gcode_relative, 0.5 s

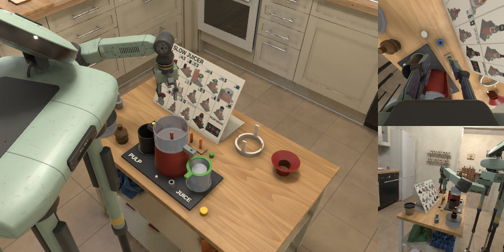R 604 -173 193, -4 -2 -100, 53 -85 0, 48. Base. Camera -441 -549 1100, 69 19 -70, 26 -97 -1

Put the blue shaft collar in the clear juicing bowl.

G91 G1 X7.7 Y7.0 Z-111.4 A0.9 B-1.4 C1.0 S48.4
